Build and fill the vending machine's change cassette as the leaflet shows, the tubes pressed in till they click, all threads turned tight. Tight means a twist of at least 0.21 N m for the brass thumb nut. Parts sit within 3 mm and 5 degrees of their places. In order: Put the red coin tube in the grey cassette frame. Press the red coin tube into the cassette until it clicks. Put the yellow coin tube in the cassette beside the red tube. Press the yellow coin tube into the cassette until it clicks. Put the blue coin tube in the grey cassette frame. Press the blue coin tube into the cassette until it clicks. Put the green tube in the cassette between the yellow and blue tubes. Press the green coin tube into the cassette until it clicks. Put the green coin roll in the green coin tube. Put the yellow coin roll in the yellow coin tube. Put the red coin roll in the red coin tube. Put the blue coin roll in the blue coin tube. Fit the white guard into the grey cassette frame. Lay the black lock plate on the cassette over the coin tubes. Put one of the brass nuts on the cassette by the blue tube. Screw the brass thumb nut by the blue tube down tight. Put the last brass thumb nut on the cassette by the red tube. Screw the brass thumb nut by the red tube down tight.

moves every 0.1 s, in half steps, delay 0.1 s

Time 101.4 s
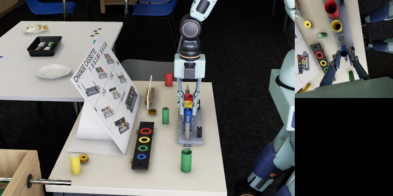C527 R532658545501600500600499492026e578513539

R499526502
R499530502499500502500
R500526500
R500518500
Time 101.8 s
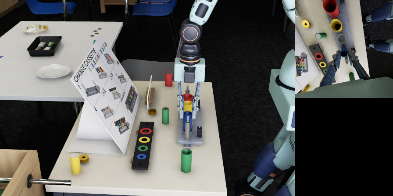C527 R532662545500600500600500492027e574515540

hold
hold
hold
R500500500500500500510
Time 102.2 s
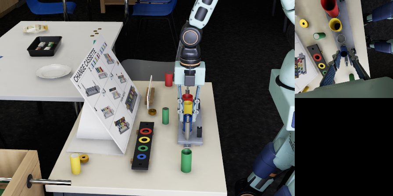C527 R532664545500600500600500492026e572516540

hold
hold
hold
R500498500
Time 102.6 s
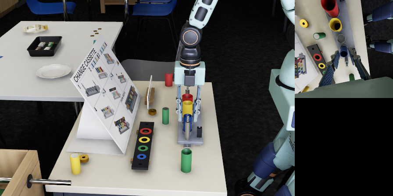C527 R532664545500600500600500492036e572516540

hold
R500488500
R500472500
R500468500
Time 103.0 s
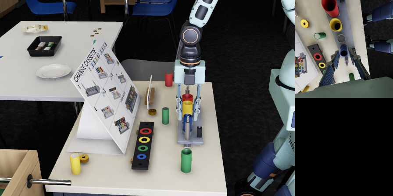C527 R532662545500600500600500492036e573515540

R500480500
R500492500500500500478
R500502500
R500506500
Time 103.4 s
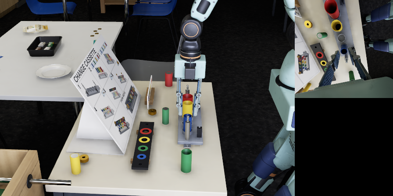C527 R532658545499600500600501492032e577513539

R500508500
R500510500
R500516500
R500518500
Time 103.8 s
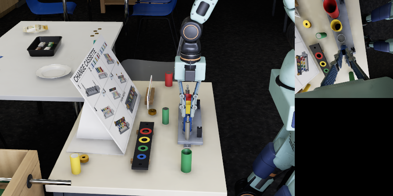C527 R532660545500600500600500492014e576514540

R500522500
R500526500
R500530500501500498500
R497530501
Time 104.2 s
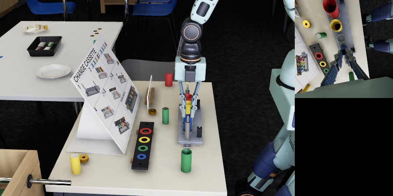C527 R532660545499600500600501492014e575514540

hold
hold
R500512500500500500503
R500494496
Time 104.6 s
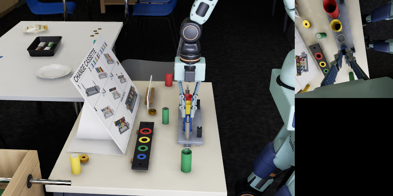C527 R532660545500600500600500492014e575514539

R496482470
R492472439499500502539
R489480414
R487492398500500500500
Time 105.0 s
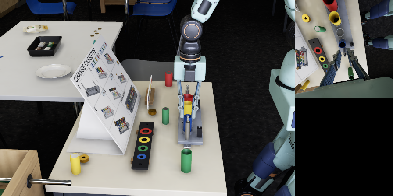C527 R531656537500600500600500492029e578513536

R484498390
R485498388
R487502393e491510448
R487504398
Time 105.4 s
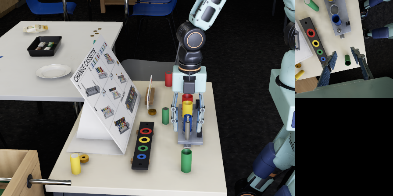C527 R529656513500600501600500492056e578513527

R490510416
R493514444
R495510472
hold
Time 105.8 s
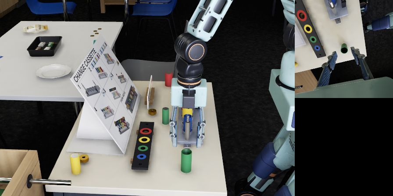C527 R527658498500600501600500492056e575516517

hold
hold
hold
R501518503
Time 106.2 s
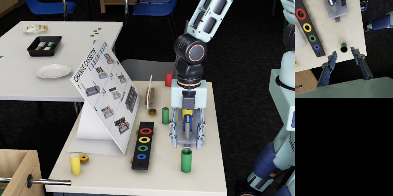C527 R527658497500600500600500492056e575517517

R502536505500500500487
R502544505
R501538503
R500522500
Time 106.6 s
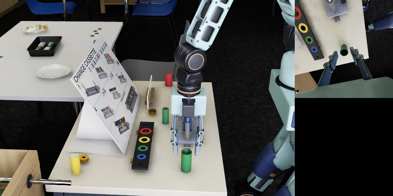C527 R527665498500600500600500492044e570520515

hold
hold
R500500500500500500482
hold
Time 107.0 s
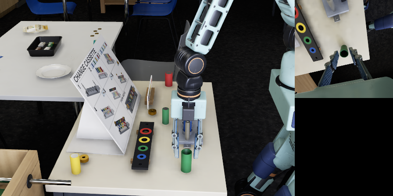C527 R527667498500600500600500492043e568521514

hold
hold
hold
hold
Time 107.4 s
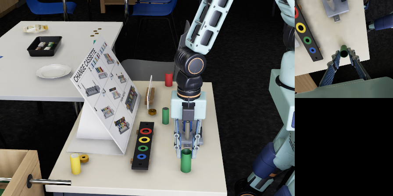C527 R527667498500600500600500492030e568521514

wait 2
R502476501
R502448501
R504422506
R507412519
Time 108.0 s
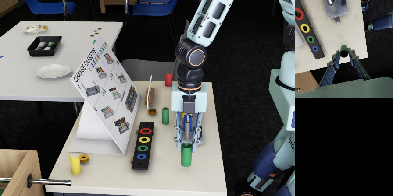C527 R527660498500600500600500492030e572518516

R518418543
R529434568
R535462586
R538484596
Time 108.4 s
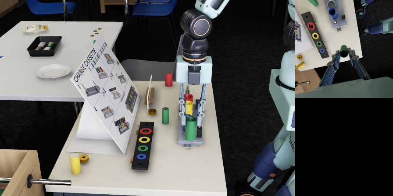C527 R531643509499600499600501492030e587509525

R538498601
R534500599
R526500602
R516502606
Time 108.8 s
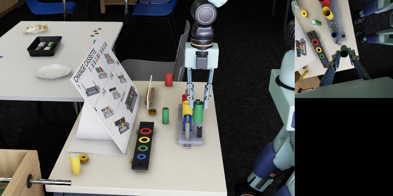C527 R539642531500600499600500492030e596506533

R495504603
R474510596
R466538575
R470566552
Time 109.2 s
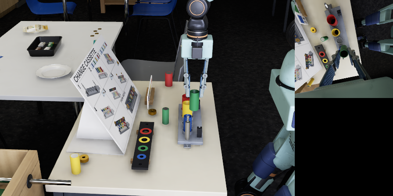C527 R536644552500600499600500492030e593507538

R480568528e425528510
R491554509
R498530499
hold
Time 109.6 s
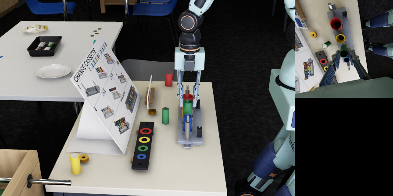C527 R533657557500600500600499492030e578513541

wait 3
R500500500
hold
hold
R500514500
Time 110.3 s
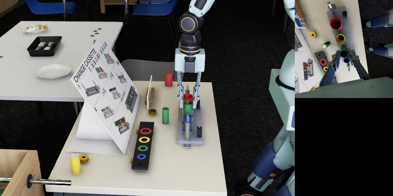C527 R533658557500600500600500492030e577513541

R500526500
R499530502497498501500
R502528501
R500516500500500500500
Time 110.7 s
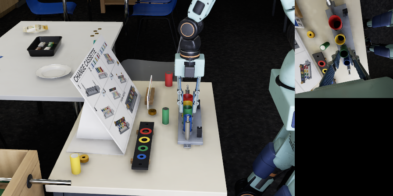C527 R533663557500600499600500493030e573515542

R500506500
R500502500
hold
R500502500500500500510
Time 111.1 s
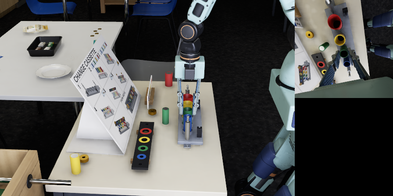C527 R533664557500600499600500493030e572516543

hold
hold
hold
R500498500
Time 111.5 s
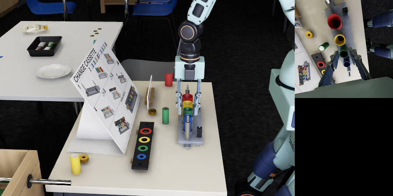C527 R533664557500600499600500493040e571516543

hold
R500494500
R500480500
R500466500
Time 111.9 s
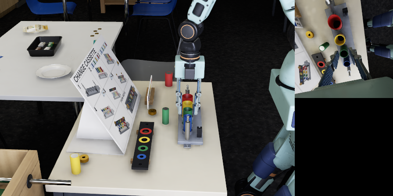C527 R533663557500600499600500493040e572516543

R500472500
R500486500502500501477
hold
R500504500
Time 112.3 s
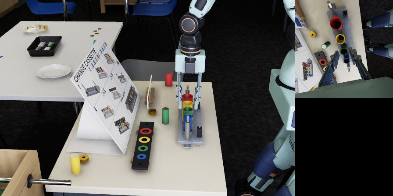C527 R533658557499600500600501493036e577513541

R500508500
R500510500
R500512500
R500516500
